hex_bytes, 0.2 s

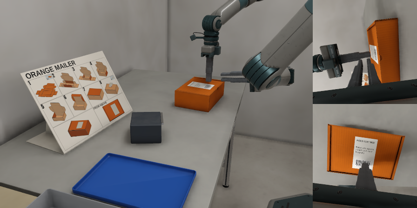R 247 398 1318, 0 100 0, 46 0 89, 0. L 310 376 1276, -88 14 46, 12 99 -6, 14. Base. Camera 1292, 0 37 93, 100 1 0

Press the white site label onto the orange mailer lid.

89A9766507FE809801B5D8007FC7F6800800800E36800800800
